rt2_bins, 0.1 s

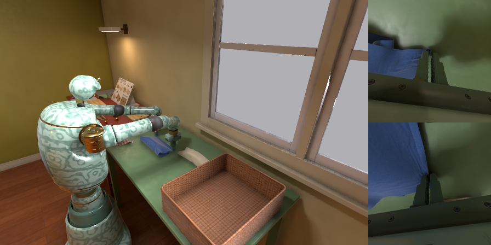R 609 -109 22, -5 -2 -100, 100 0 -5, 5. L 617 149 23, -5 1 -100, 100 1 -5, 7. Base. Camera -78 -1149 819, 55 72 -43, 80 -61 0

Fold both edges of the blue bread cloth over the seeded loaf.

0 128 128 128 128 128 128 233 128 128 128 128 128 128 217 128 128 128
